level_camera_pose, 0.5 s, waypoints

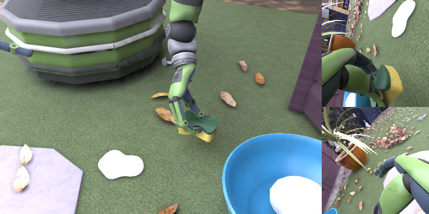R -312 252 449, 84 41 -35, -42 8 -90, 118, tips 15 -28 141, 23 110 144, 6 110 144. L 89 474 539, 50 80 -34, 56 0 83, 41, tips 15 -8 146, 24 -65 145, 6 -63 145. Camera 559, -2 61 79, 100 3 0
R422563362584541465458508410118t500500500i500500500m500500500 L522619385550580466556500583041t500500500i500500500m500500500

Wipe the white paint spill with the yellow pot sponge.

L490621376542580456572500569026t500497500i500504499m500503499
